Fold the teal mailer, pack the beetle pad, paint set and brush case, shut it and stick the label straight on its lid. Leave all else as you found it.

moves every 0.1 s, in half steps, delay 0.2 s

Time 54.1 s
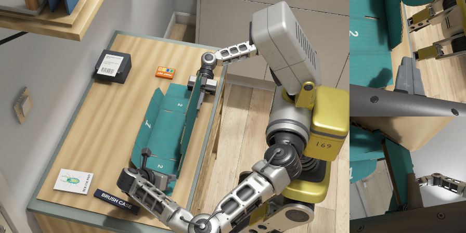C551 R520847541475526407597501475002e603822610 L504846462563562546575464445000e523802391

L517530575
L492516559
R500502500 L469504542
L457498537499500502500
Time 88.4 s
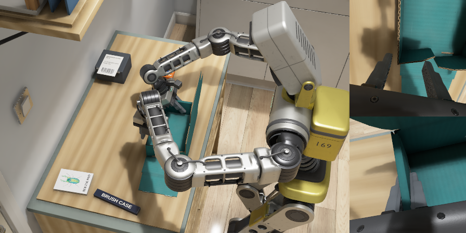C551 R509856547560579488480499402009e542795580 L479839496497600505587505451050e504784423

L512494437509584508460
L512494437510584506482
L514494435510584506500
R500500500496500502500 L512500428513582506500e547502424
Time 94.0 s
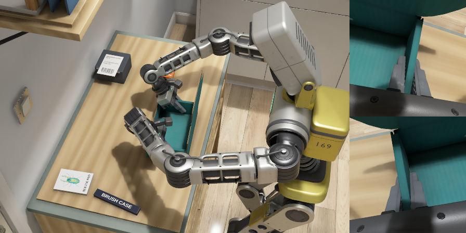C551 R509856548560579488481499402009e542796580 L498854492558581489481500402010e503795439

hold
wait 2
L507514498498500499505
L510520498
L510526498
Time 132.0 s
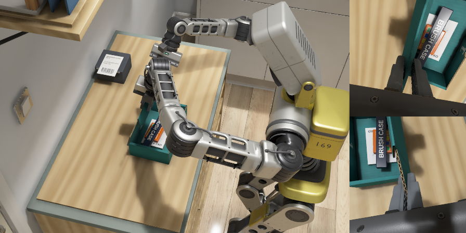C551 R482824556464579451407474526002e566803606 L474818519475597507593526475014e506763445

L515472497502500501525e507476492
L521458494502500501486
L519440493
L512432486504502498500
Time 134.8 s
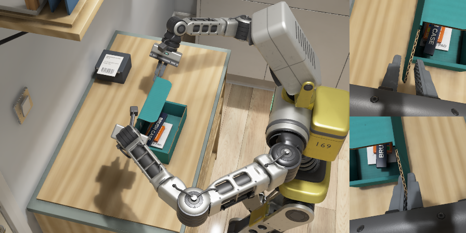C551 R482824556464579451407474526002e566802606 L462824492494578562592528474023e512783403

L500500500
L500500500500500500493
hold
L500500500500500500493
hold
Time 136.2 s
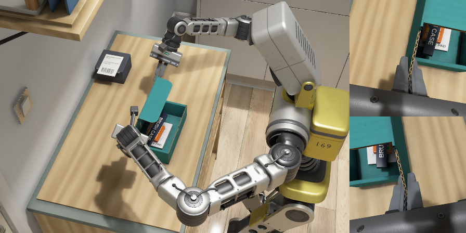C551 R482824556464579450407474526002e567802606 L463824493494579562592528473002e512783403

hold
hold
L497500500
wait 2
R501502498494522500500 L500500500504482498500
R504504495489544501500 L503500500508464494500
R509504492486556504500 L508502499512448495500
R511504491486562504500 L514502499515438495500
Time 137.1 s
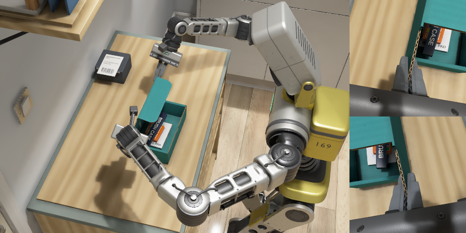C551 R482824556458577453411474537002e570803608 L462824493490577563595527482002e513783401

R512506489485562503500e524522505 L517504502515436495500
R510506488485560503500e512546489 L516504506514438493500e509506487
R510506488485560503500e498556475 L515504507514440493500e501534498
R507506485485564503500e486552467 L513506509517436493500e494556510
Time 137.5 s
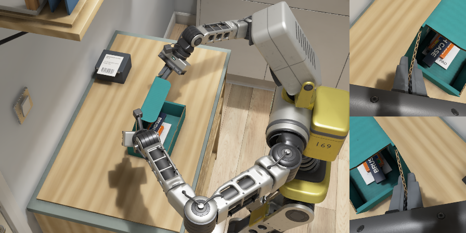C551 R484824554437570468437478575002e576809609 L465825493465571561594523527002e517782395

R506506481482572503500 L512506513519426493500e483578535
R504506480480578504500 L513504516519420493500e472580560
R501506480479578503500 L511502518519420493500
R499504480480572504500 L508502515519426493500
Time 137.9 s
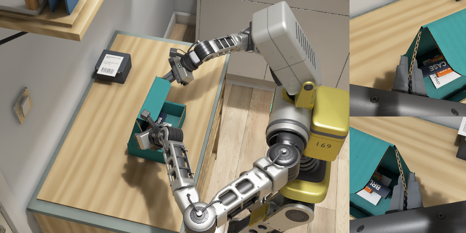C551 R486825551424565495483488598002e571819600 L468825495440565546569512572002e514796401

R500504484485556505500 L505502512517442496500
R502506489491538508500 L506504508511462502500
R508510491498518514500 L509508502509480513500
R514516493506506524500 L514514496509492523500
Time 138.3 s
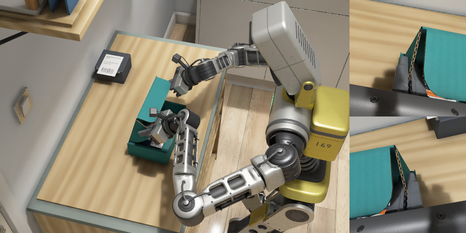C551 R486825548426563523530501595002e561825588 L470825498425563522528500596002e509803415

R519524493510500535500 L518520494510498535500
R524530494513500543500 L522526493512500545500
R524534494513500549500 L522530493512500547500e525544487
R521534494512500545500 L520530496512500545500e522540493
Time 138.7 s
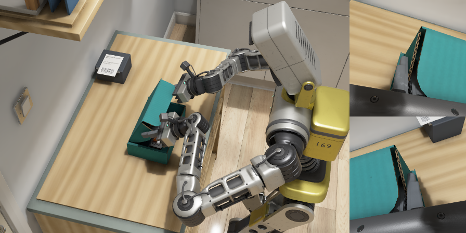C551 R489828546415544530535504594002e569831589 L473829497413544522523496597002e513811413

R515528497510500535500 L514524496510500535500e518534500
R510520498506500524500 L510516498506500524500e511524502
R504512498504500511500 L506508500504500511500
L502502501
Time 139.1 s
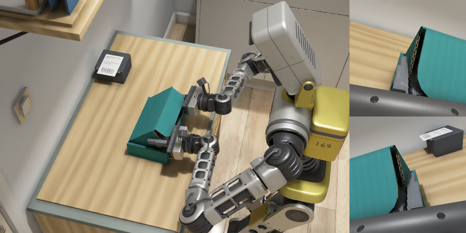C551 R492834545406513532533505594002e578836591 L477835496404513525524495597002e517818412

hold
hold
L499500502500500500514
hold
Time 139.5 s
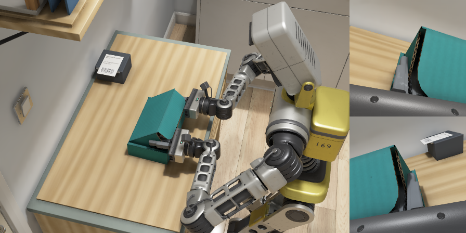C551 R493835545406510532533505594002e578836591 L478835496404510525524495597002e517819412

L500500500
hold
L507498498
L536496492
L567494484
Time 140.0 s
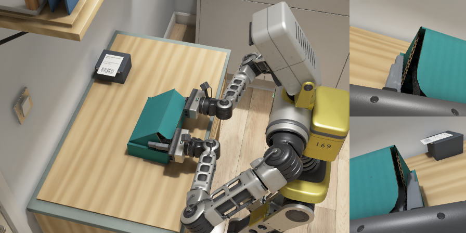C551 R493835545406510532533505594002e578836590 L478835496404510525524495597016e517819412

L579492481e512514495
L573492476500496500500e514518499
L551494454497482500500e528534495
L525494432494468500539e540546487
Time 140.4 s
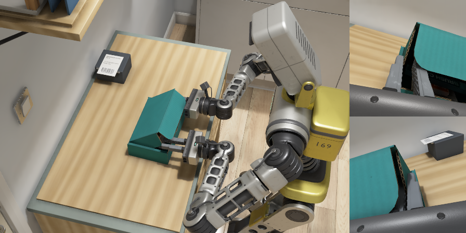C551 R493835545406510532533505594002e578836591 L493833491403510524524494597016e520822411

L497486424493466499500e538534480
L472474431490474496500e530512468
L437460454478500489500e510464443
L416450475466524478500e487408423
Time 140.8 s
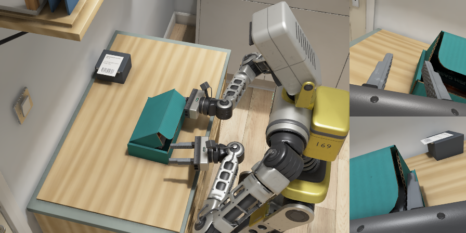C551 R493835545406510532533505594002e578836591 L492829475401513502503502600055e528829406

L420446489460540473500e484380423
L433448498458546469500e495382432
L452456506457548468500e501400450
L474460515456550465500
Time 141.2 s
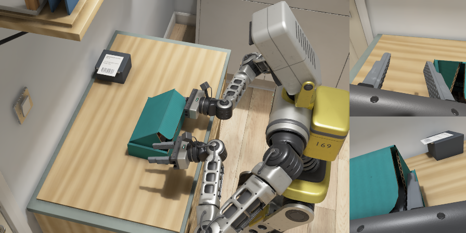C551 R493835545406510532533505594002e578836591 L477819474408532520529526592055e525807391

L496468526453552462500
L517474538449556461500
L536482553445560460500
L550488567444562457500
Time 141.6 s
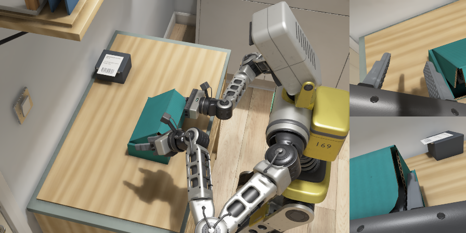C551 R493835545406510532533505594002e578836591 L476811480435567535572542555055e521792390

L558496579444562457500
L559504594443562459500
L553512601446560461500
L542526605452554464500
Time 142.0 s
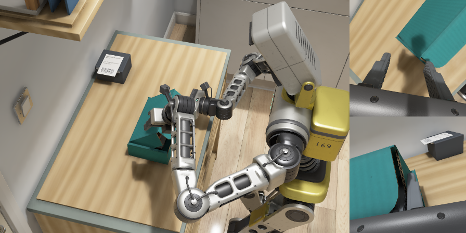C551 R493835545406510532533505594002e578836590 L486810495468592524595531507055e507783414

L528540590461542472500e483472642
L512554553479524485500e496482578
L498554517
L494542500500500500500
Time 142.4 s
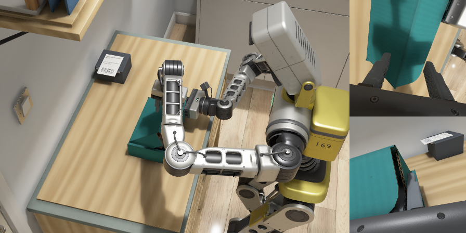C551 R493835545406510532532505594002e578836590 L493818513492600502595508471055e503777441

L497524500
L499510502
hold
hold
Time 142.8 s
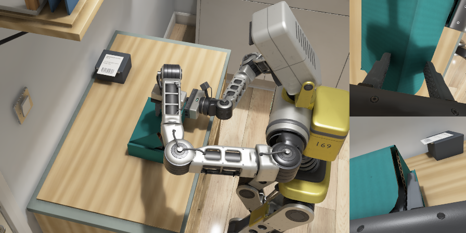C551 R493835545406510532533505594002e578836590 L492824513492600502595508471055e503780441

hold
R500502500498500499514
hold
hold
L500502500
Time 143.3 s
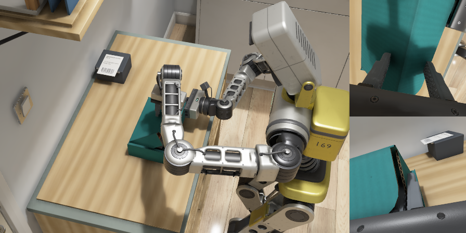C551 R493835545406510532532506594016e578836591 L492824513492600502595508471055e503780441

R510498498
R540494487e507504501
R566492478e515510497
R575492475e521516494
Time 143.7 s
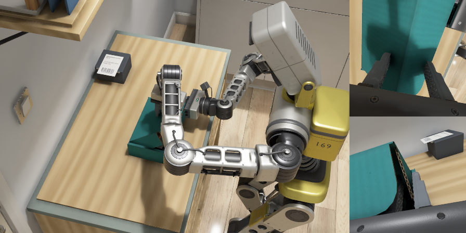C551 R494835544406510532533506594016e579837591 L492824513492600502595508471055e503780441

R573494486501504498500 L500504500502500507491
R567494518503520500500 L498512499508500531500
R556494548504532498518e534524485 L498520496515498556490
R539498565508532494500e546524490 L498526496519498572500
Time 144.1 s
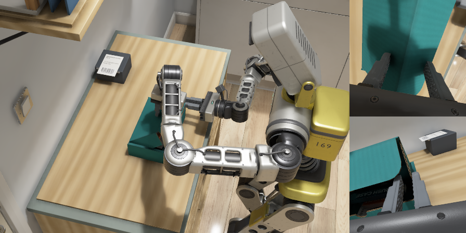C551 R512833542408511537538505592016e584840589 L492825513482598505594518472047e503780439

R518510571512518484500e554506515 L498528499520500575500
R491542566520486465500 L502530501518500568497
R473564556525454447500 L506530500517500554500
R473560543525440437500 L508528499509500532500
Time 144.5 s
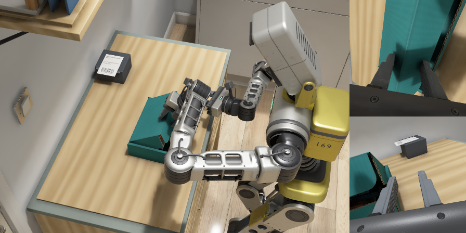C551 R516837555414519547546490588034e595840593 L492830512436574518571567479039e503783435

R483538532524440436500 L511522499502502510500
R493514523521444442500 L510518498498500493500
R501500520519448445500 L507516498494500482504
R510490516520450446500 L505508497490500465500
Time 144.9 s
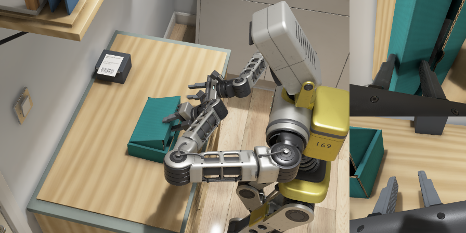C551 R512845563415549519501466594034e601816613 L494835512427564522562577482039e503787437

R517480514519450448500 L505500497485500447500
R528472514520450446500 L508498497484500442507
R542464515521446442500 L513506498487500451500
R558456518521442439500 L515516497492500467500
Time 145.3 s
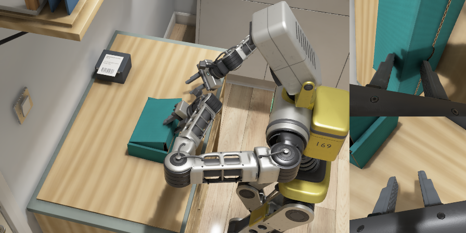C551 R516841567441580498448463577034e600800618 L496836511452587514583550476051e503785434

R577452524522438437500 L515528497498500487500
R587452528522440437500 L511538496502500507500
R578462526519452448500 L505544497506500524500
R558476521514466465500 L501542498508500528503e502520501
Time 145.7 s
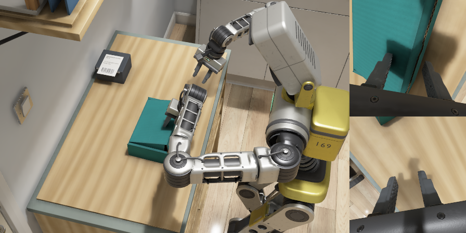C551 R530830572483598495410486541034e594793619 L498841511463592511588539474051e503788435

R532490512509482481500 L500528500506500521500e500510503
L500514500
hold
L500502500500500500500
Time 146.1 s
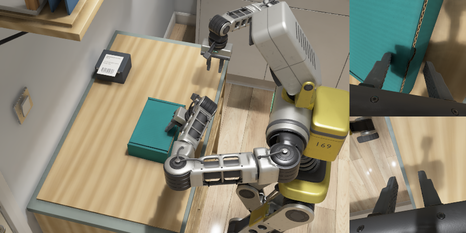C551 R538827574499600500403499526034e592792619 L498846511449585515581553476054e503791435

hold
hold
hold
hold
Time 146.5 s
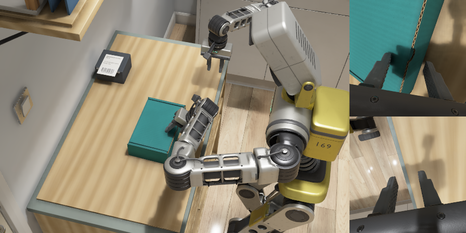C551 R538827574500600500403500526034e592792619 L498847511449585515581553476054e503791435

L500488500
L501472498498500499480
L500450494500500497500
L502442483500500494500
L506452441496500486500
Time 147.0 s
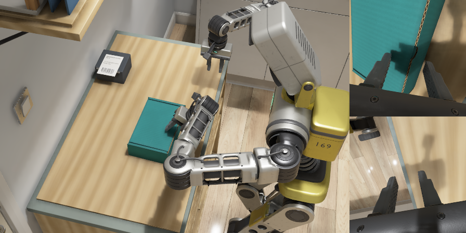C551 R538827574500600500404500526034e592792618 L499841510450585515582552476034e503788434

L510470400493500475500
L511480380492498469500
L512482379492498469500
Re502500501 L514484377491500468500e554484385
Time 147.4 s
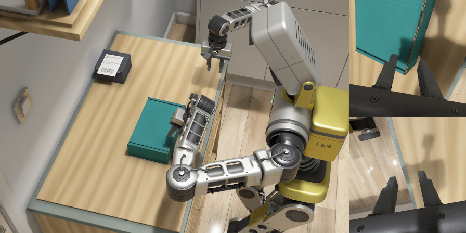C551 R538827574500600500403500526034e592792619 L500833492464593511589538474034e506784416

L512484376491500468500
L512482376491498468500
L514484380492498469500
L511486401494498474500
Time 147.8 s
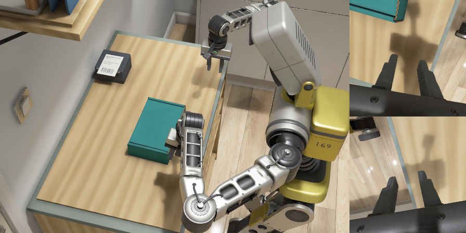C551 R538827574500600500404500526034e592792619 L502829466485599504595515473034e519781392

L508490430494500482500
R500500500 L503494463495500490500
hold
hold
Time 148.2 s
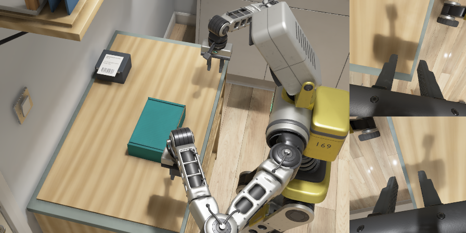C551 R538827574500600500404500526034e592792618 L504827450500600500596501473034e528781383

L500502500500500500500
hold
L500500500
B501500494
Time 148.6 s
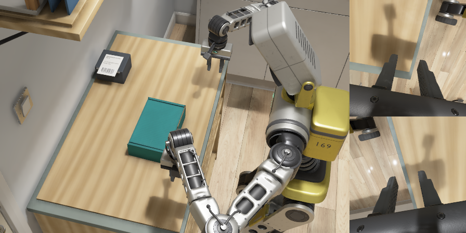C551 R538827574500600500404500526034e592792618 L504827450500600500596500473034e528781383

B501500484
B500500472
R502500501 L499500502 B499500460
B500500450
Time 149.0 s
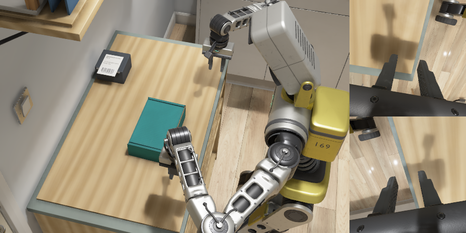C551 R542827577500600500405500530034e597792619 L502827454500600500595500469034e523781386

R502500501 L500500503 B500500441
B500500434
B500500428
B500500424
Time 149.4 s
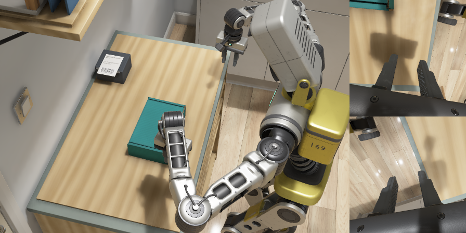C551 R561827588500600500413500549034e620792618 L497827476500600500587500451034e507781402

R502500501500502500500 B500500421
B500500421
B500500423
B500500426
